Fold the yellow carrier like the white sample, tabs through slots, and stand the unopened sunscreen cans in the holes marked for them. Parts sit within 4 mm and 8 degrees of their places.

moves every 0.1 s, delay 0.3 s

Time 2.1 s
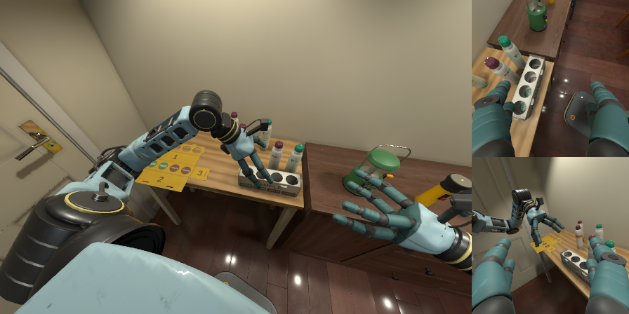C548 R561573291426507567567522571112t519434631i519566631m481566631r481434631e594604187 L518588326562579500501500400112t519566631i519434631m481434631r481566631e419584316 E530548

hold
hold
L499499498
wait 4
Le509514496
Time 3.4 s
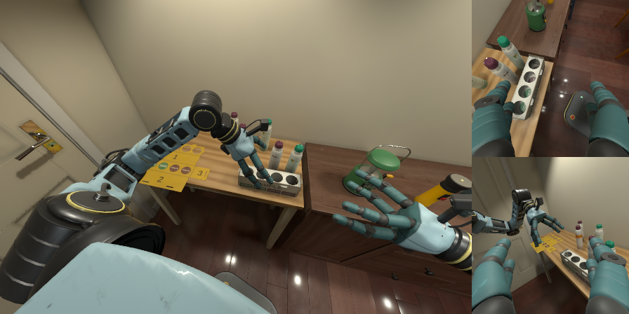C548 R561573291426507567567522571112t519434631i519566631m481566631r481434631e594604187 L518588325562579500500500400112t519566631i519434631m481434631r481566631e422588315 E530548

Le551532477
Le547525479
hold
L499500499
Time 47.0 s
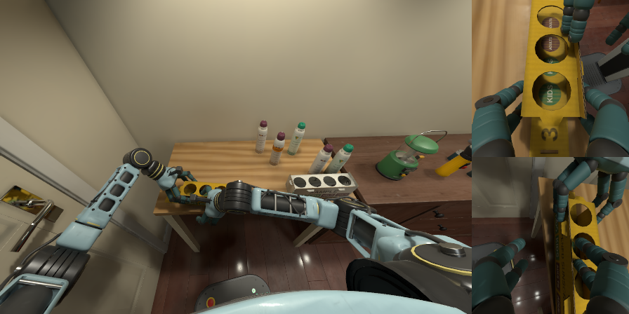C548 R473633312449582528508472596073t519455631i519545631m481545631r481456631e576603289 L452640331557582495491500400068t519543631i519459632m481458632r481542631e406598259 E488548

R563491500488501509500 Lt500482498i500529495m500530495r500471495
R562492500488501509500r500499500 Lt500483498i500528495m500528495r500472495
R543494500491501506500 Lt500484499i500527496m500527496r500473496
Li500526496r500474496
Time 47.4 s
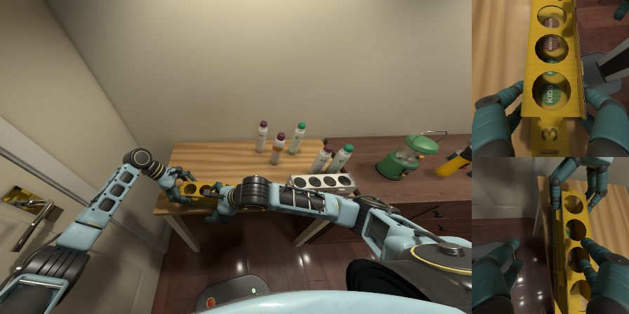C548 R485628312446581524510477597089t519447631i519552631m481553631r481448631e589598287 L452640331557582495491500400067t519542631i519459631m481458631r481542631e407598259 E488548

R506499500498500501500 Lm500526496
Li500525496m500527496
hold
hold
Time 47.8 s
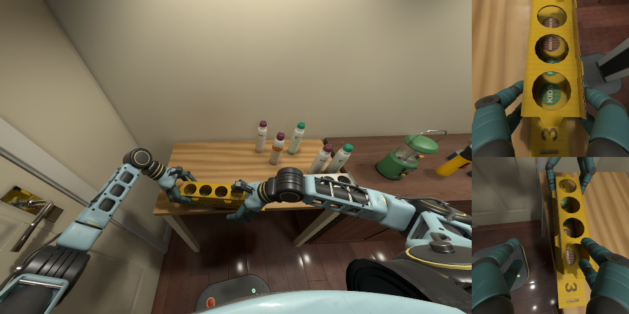C548 R500626312440578516512489599089t519447631i519553631m481553631r481447631e606586280 L452640331557582495491500400067t519542631i519459631m481458631r481542631e406598259 E488548

R518494498499500502500
R536488497498500504500
R550484497497500505500
R553484496497499505500
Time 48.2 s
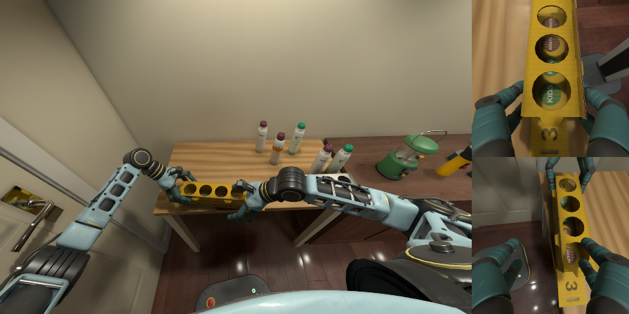C548 R501626312440578515512490599089t519447631i519553631m481553631r481447631e607586279 L452640331557582495491500400067t519542631i519459631m481458631r481542631e406598259 E488548

R553484496496499505500 L500494499
R552483497496500505500 L500487499
R552483498496500505500e507425471 L499475499
R552484500497501505500e503442466 L502465499
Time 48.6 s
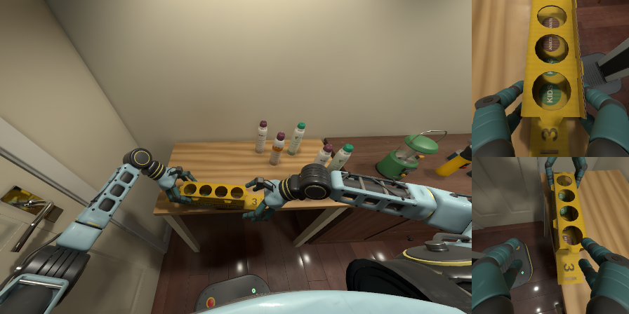C548 R515622311436576513512494599089t519447631i519553631m481553631r481447631e619567272 L452640331557582495491500400067t519542631i519459631m481458631r481542631e406598259 E488548

R550489503e500464470 L513458502
R546496505499501503500e500479476 L527454504
R543501506e500490482 L536452506
R541504506 L540452506
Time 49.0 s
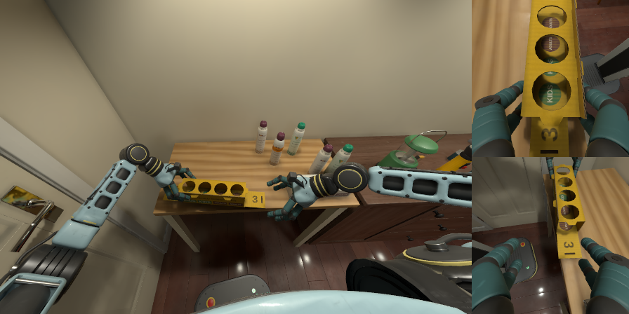C548 R534616310432572509512499599089t519447631i519553631m481553631r481447631e623540262 L452633332557582495492500400067t519542631i519459631m481458631r481542631e405597260 E488548

R540504506 L540452506
R540505506 L540452506e518482526
R540505506 L539452506
R536505506 L537454505
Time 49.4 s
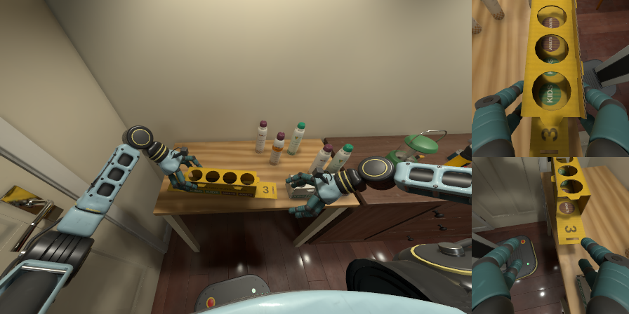C548 R549616312430571509513500599089t519447631i519553631m481553631r481447631e623534254 L463617334557582495492500400067t519542631i519459631m481458631r481542631e408593266 E488548

R512506504 L526468503
R487506503
R471496502 L503495499
R469483501
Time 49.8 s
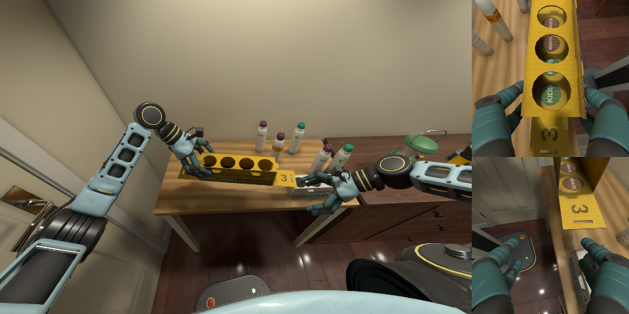C548 R563618315429570509512500599089t519447631i519553631m481553631r481447631e623534251 L477600336556582495491500400067t519542631i519459631m481458631r481542631e415587276 E488548

R479476500
R489475500501500500500
R495476499
R494477499
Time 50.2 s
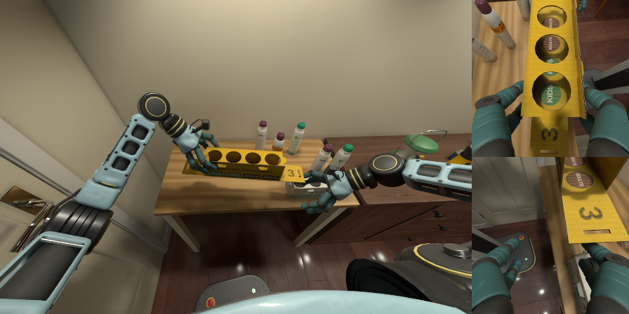C548 R557617316430571508512501599089t519447631i519553631m481553631r481447631e623535253 L480596336557582495491500400067t519542631i519459631m481458631r481542631e417585278 E488548

R491478500
R487478500i500501500
R484480500
R482482500
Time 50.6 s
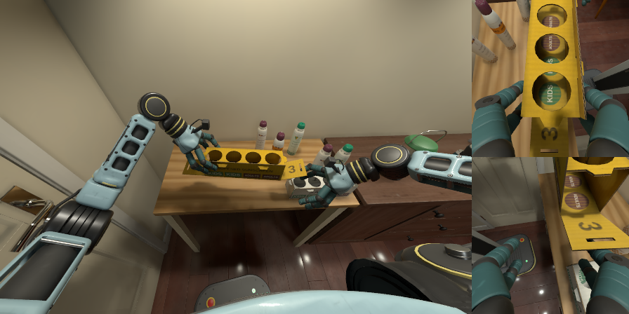C548 R554609316430571509513500599089t519447631i519553631m481553631r481447631e622532251 L480596336557582495491500400067t519542631i519459631m481458631r481542631e417585278 E488548

R480485500
R479488501
R481492501
R485495500
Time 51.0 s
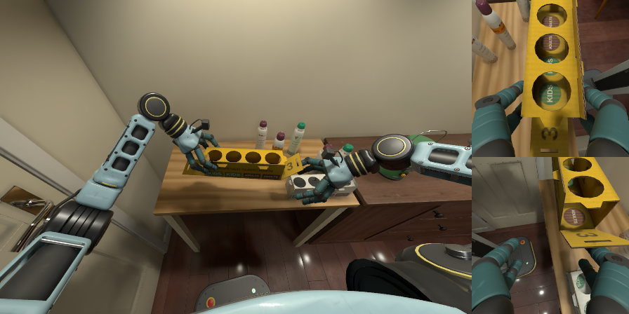C548 R549602317430571509512500599090t519447631i519553631m481553631r481447631e622531251 L480596336557582495491500400067t519542631i519459631m481458631r481542631e417585278 E488548

R489498499
R493499499
R495499499i500499500
R498499501t500496500i500503500m500504500r500496500
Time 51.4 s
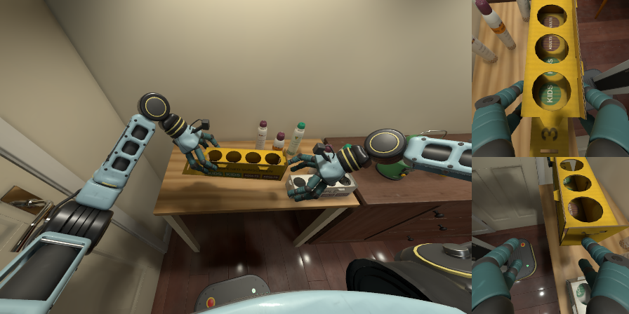C548 R543599317430571509512500599090t519447631i519553631m481553631r481447631e622532253 L480596336557582495491500400067t519542631i519459631m481458631r481542631e417585278 E488548

R510499509500497498500
R521499519500495496500t500495500i500505501m500505500r500495500
R519498530499495493500r500496500
R509496535499497491500t500498500i500502500
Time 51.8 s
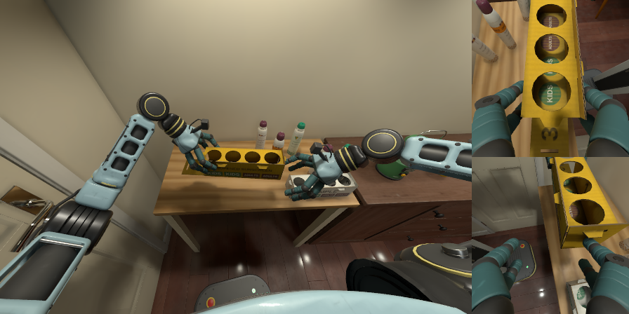C548 R542598318430571510513500599093t519446631i519555631m481554631r481447631e622533254 L480596337557582495492500400067t519542631i519459631m481458631r481542631e417585278 E488548

R501497527499500492500m500501500
Ri500499500
R499498503501501498500
hold
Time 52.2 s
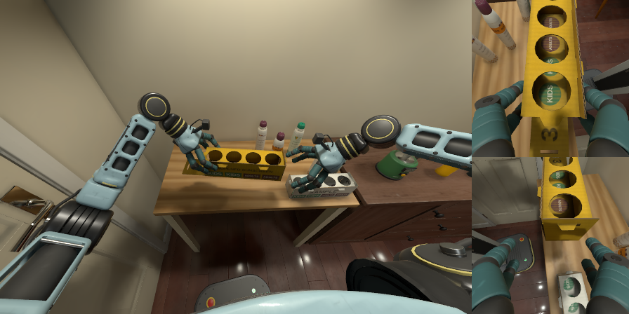C548 R547598326434575505508500600102t519441631i519560631m481558631r481441631e623539260 L480596336557582495492500400067t519542631i519459631m481458631r481542631e417585278 E488548

hold
hold
hold
hold
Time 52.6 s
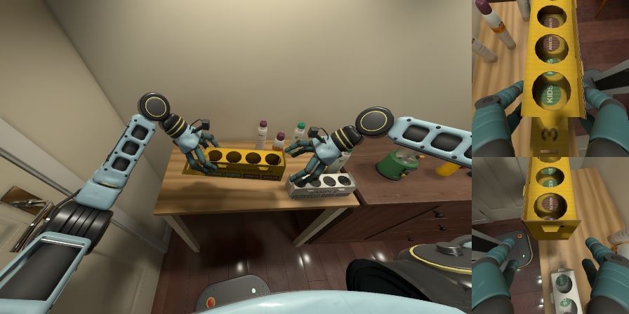C548 R547598330437578506509500600102t519441631i519559631m481559631r481441631e623543263 L480596336557582495491500400067t519542631i519459631m481458631r481542631e417585278 E488548

R498499498 L498499499
R498499498
hold
hold
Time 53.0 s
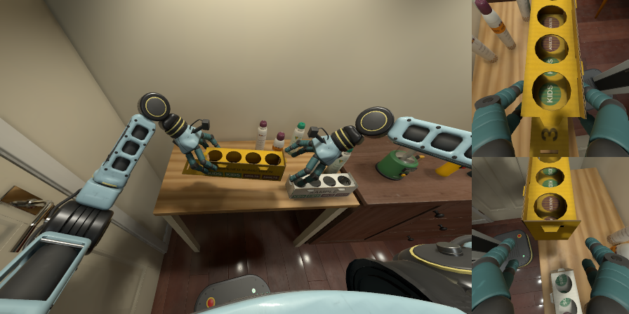C548 R547598330437578506509500600102t519441631i519559631m481559631r481441631e623543263 L480596336557582495491500400067t519542631i519459631m481458631r481542631e417585278 E488548

hold
R484500499500500497500t500501500i500499500m500499500r500501500
R469499500499501495500t500506500i500495500m500495500r500505500
R455498502499501494500
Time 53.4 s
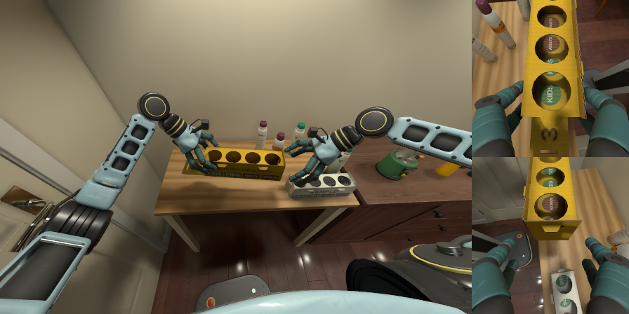C548 R547598330437578506509500600102t519441631i519559631m481559631r481441631e623543263 L480596336557582495491500400067t519542631i519459631m481458631r481542631e417585278 E488548

R452497504t500510500i500490500m500490500r500510500
R463498503501501497500t500512497i500489500m500488500r500512500 L499499499500500499500
R478498501t500512492i500489497m500488496r500512496
Rt500508495i500489491m500489491r500511491
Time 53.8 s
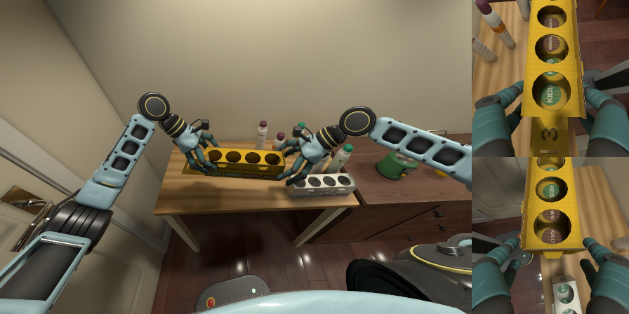C548 R536598331442581505509501600092t519446631i519555631m481555631r481445631e621554270 L480596337557582495491500400067t519542631i519459631m481458631r481542631e417585278 E488548

Rt500505494i500495496m500501501r500506494
Rt500505501i500493502m500492502r500506501
Rt500514499i500480502m500478501r500518502
Rt500520498i500466497m500464494r500529499
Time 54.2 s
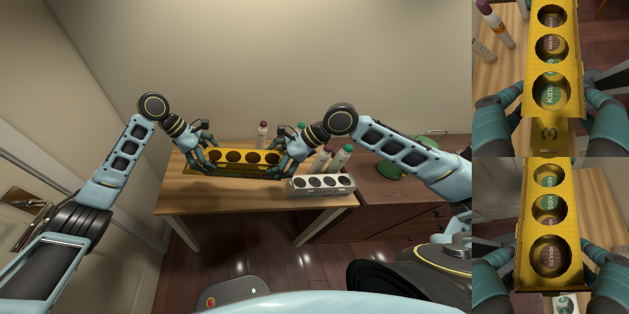C548 R529597331443582506510500600070t519458625i519544627m481544627r481458627e617565278 L480596336557582495491500400067t519542631i519459631m481458631r481542631e417585278 E488548

Rt500520497i500466495m500464493r500530496
Rt500522496i500464493m500463492r500532494
Ri500464493m500462491r500533493
Ri500463493
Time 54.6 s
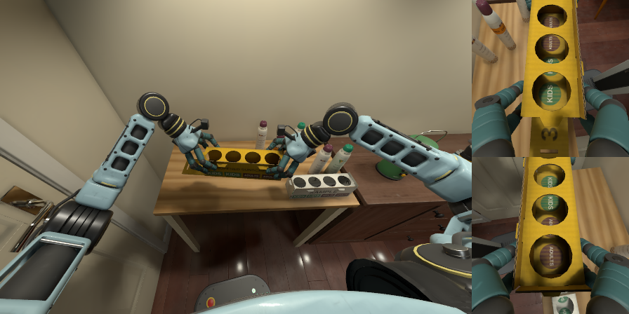C548 R529597332443582506510500600067t519460625i519543630m481543630r481460629e616565278 L480596336557582495491500400067t519542631i519459631m481458631r481542631e417585278 E488548

hold
hold
Lt500492500i500513499m500514499r500487499
Lt500501500i500501500m500499500r500499500
Lt500502500i500498500m500498500r500502500
Lt500504500i500496500m500496500r500504500
Lt500510500i500489500m500490500r500510500
Lt500514500i500485500m500486500r500514500
Lt500509500i500489500m500490500r500510500
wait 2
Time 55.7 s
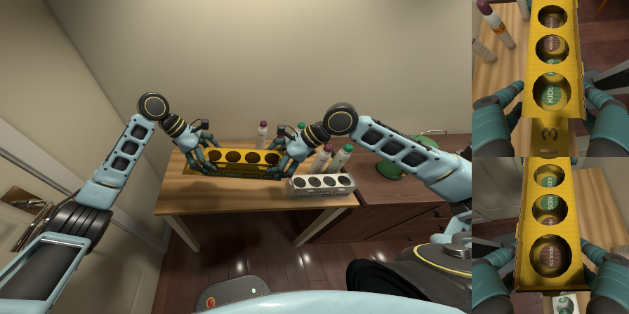C548 R529597331443582506510500600067t519460625i519543630m481543630r481460629e616565278 L480596336557582495491500400081t519550631i519452632m481452632r481548631e417585278 E488548

hold
L490503499500500499500t500497500i500503500m500503500r500497500
L473509501500501496500t500489502i500515502m500515502r500485502
L459521502500501493500t500496501i500506501m500505501r500494501
L452536502499501490500t500488501i500518501m500518501r500482501
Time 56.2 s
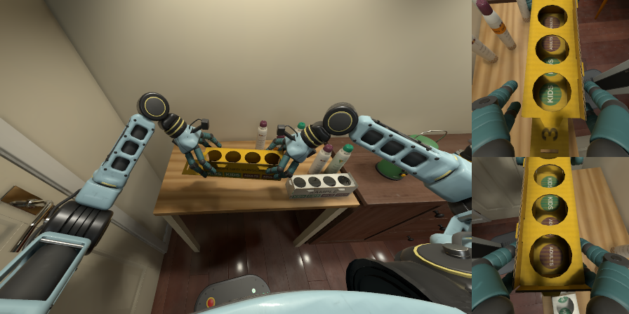C548 R529597332443582506510500600067t519460625i519543630m481543630r481460629e616565278 L480596336557582495491500400096t519556631i519444632m481444632r481556631e417585278 E488548

L453547502499501490500t500505498i500494498m500494498r500506498
L455554501499500490500t500505499
L463552496500500493500m500489498
L472543488
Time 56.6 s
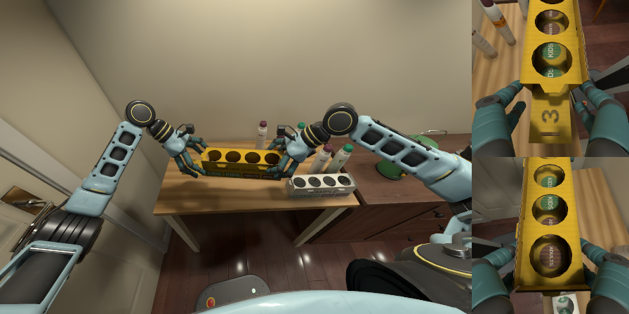C548 R529597332443582506510500600067t519460625i519543630m481543630r481460629e616565278 L469603337563577494490500400079t519549632i519453633m481453633r481547633e412588273 E488548

L482528477500499499500t500500499i500498500m500498500r500502500
L488510465500497500500t500499500
L495491464500496500500
L501474475
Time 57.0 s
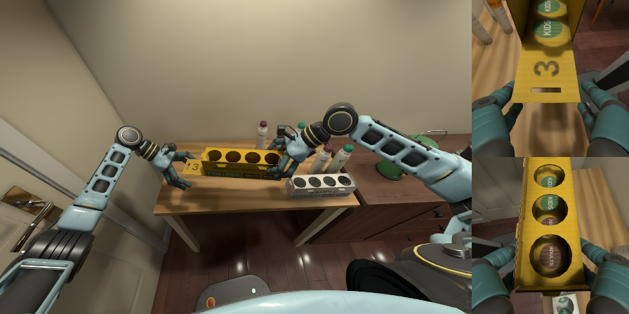C548 R529597331443582506510500600067t519460625i519543630m481543630r481460629e617565278 L456620337570571493490500401090t519554631i519447631m481447631r481553631e408594265 E488548

L505467488
L504469497
L504474499
L504476499
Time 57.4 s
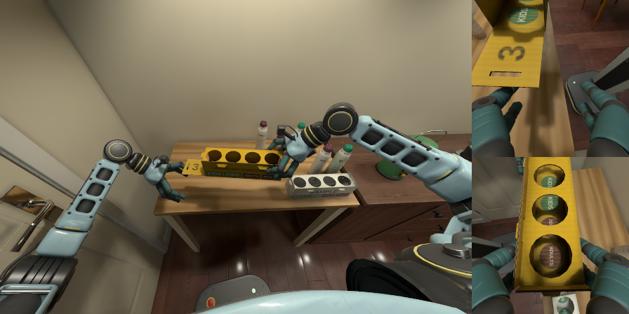C548 R529597332443582506510500600067t519460625i519543630m481543630r481460629e617565278 L453620327571571496494501400090t519553631i519447631m481447631r481553631e402598255 E488548

L506477498
L509477498i500501500
R500500498500500500500 L514478498
R500500499 L517480497
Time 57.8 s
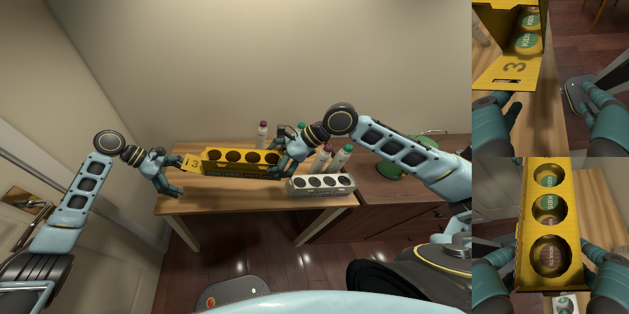C548 R529597332443582506510500600067t519460625i519542630m481543630r481460629e617565278 L454610326571571496494500400090t519553631i519446631m481447631r481553631e401596257 E488548

L519484497
L520487497
L519491497
L516494497
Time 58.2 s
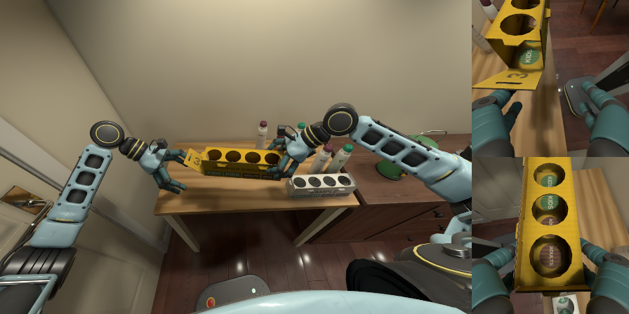C548 R529597332443582506510500600067t519460625i519542630m481543630r481460629e617565278 L459603326571571496494500400089t519553631i519447631m481447631r481553631e402594260 E488548

L512496497
L507498498
L504499498i500500499
hold
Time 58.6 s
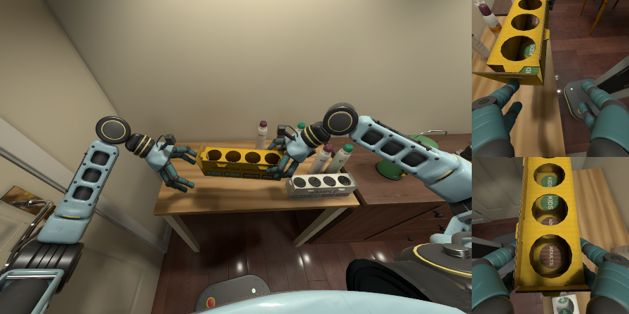C548 R529597332443582506510500600067t519460625i519542630m481543630r481460629e617565278 L465599325571571496494500400089t519553631i519447631m481447631r481553631e405594262 E488548

R500509503t500523496i500462492m500462490r500534492 L494498499t500496500i500505500m500504500r500495500
R500527510 L480494501i500506501
R500543514 L473492503500501501500t500496500i500507501
R499553513 L476492506500501503500t500496500m500504500r500495500e489485505
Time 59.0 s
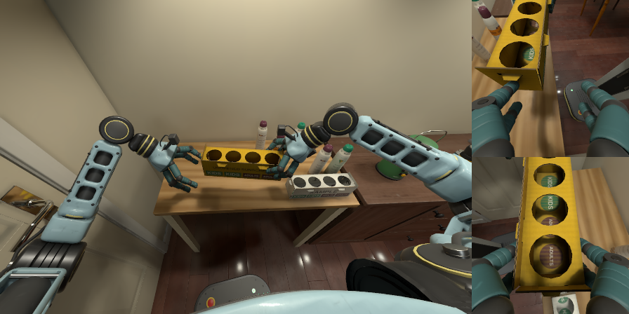C548 R529597332443582506510500600067t519460625i519543630m481543630r481460629e617565278 L467599325571571496494500400090t519553631i519447631m481447631r481553631e405595262 E488548

R500556509 L485493507500501505500t500499500i500501500m500500499r500499500e491483508
R500558504 L490493508501501506500t500494500i500510500m500510500r500490500e492482510
R501559501 L492493507501501506500t500499500i500501500m500503500r500499500e495483510
R501559500 L492493507501501506500t500492500i500512500m500512501r500488500e496483510
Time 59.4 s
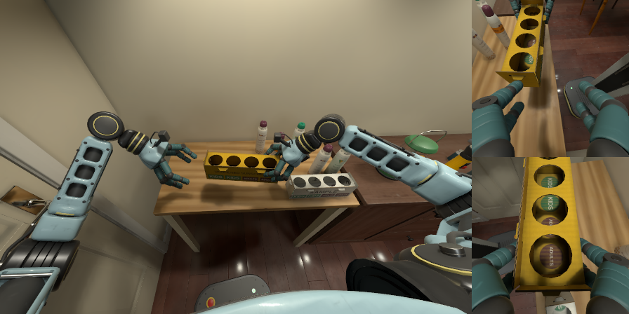C548 R529610336443582505510500600067t519460626i519543630m481543630r481460629e615570279 L460597326570571495493500400079t519548631i519453631m481450631r481549631e403592263 E488548

R500551500 L492494507501501506500t500501500i500496500m500499500r500502500e496483510
R500536499 L492494508500501506500r500503500e497483510
R500521498 L492494508500501506500e498484509
R500512498 L492493508501501505500
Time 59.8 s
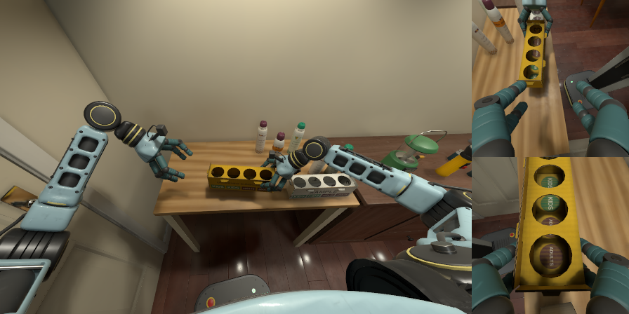C548 R529630338443582505509500600067t519460626i519543630m481543630r481460629e612577278 L457594329565576495492500400071t519545631i519458632m481456631r481543631e400586266 E488548

R500506499 L494495506501501504500
Lm500499500
R500500499
L499499499500500501500
